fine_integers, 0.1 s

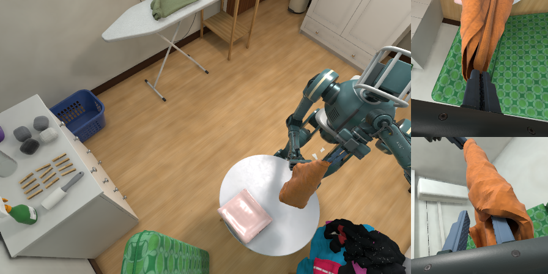R 472 27 1085, 54 39 75, 68 -73 -12, 32. L 506 51 1316, 67 -4 -74, 7 100 0, 3. Base. Camera 1094 -39 2134, -34 -33 -88, -73 68 2
47226,2670,108518,-8918,-2011,-22200,3193,50598,5103,131574,797,24009,-270,336,0,0,0

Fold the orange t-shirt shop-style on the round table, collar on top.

47232,2670,108510,-8920,-2014,-22201,3193,50592,5104,131589,789,24004,-267,502,-25,-10,0
